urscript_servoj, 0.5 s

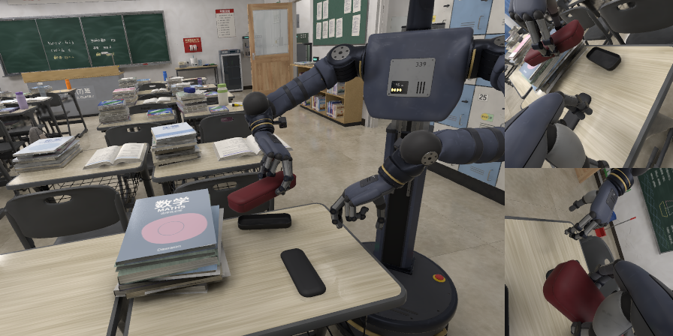R joints 45 48 -37 96 75 -66 -52, 599 -243 928, 37 -10 -93, 28 96 0, 53, tips 16 12 125, 24 80 126, 6 80 125, -10 42 56, -22 42 51. L joints 64 19 -73 77 80 -59 -25, 566 -28 857, -2 1 -100, -26 97 1, 73, tips 15 -3 124, 24 -91 125, 6 -91 125, -10 -40 66, -21 -39 60. Torso joints 682. Camera 1214 104 1267, -78 -51 -38, -52 85 -7
servoj([0.7885, 0.8395, -0.6527, 1.6737, 1.3093, -1.1552, -0.9097]) # right
rq_move(114) # right
set_thumb([0.016, 0.012, 0.125]) # right
set_index([0.024, 0.080, 0.126]) # right
set_middle([0.006, 0.080, 0.125]) # right
set_ring([-0.010, 0.042, 0.056]) # right
set_little([-0.022, 0.042, 0.051]) # right
servoj([1.1210, 0.3347, -1.2671, 1.3486, 1.3907, -1.0273, -0.4317]) # left
rq_move(61) # left
set_thumb([0.015, -0.003, 0.124]) # left
set_index([0.024, -0.091, 0.125]) # left
set_middle([0.006, -0.091, 0.125]) # left
set_ring([-0.010, -0.040, 0.066]) # left
set_little([-0.021, -0.039, 0.060]) # left
set_torso([0.682])

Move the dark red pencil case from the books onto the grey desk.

servoj([0.6527, 0.8020, -0.7503, 1.7837, 1.3784, -1.0893, -1.1482]) # right
rq_move(152) # right
set_thumb([0.019, 0.060, 0.109]) # right
set_index([0.022, 0.054, 0.120]) # right
set_middle([0.005, 0.054, 0.117]) # right
set_ring([-0.010, 0.043, 0.056]) # right
set_little([-0.021, 0.041, 0.051]) # right
servoj([1.1132, 0.3474, -1.2718, 1.4015, 1.3677, -1.0287, -0.3859]) # left
rq_move(62) # left
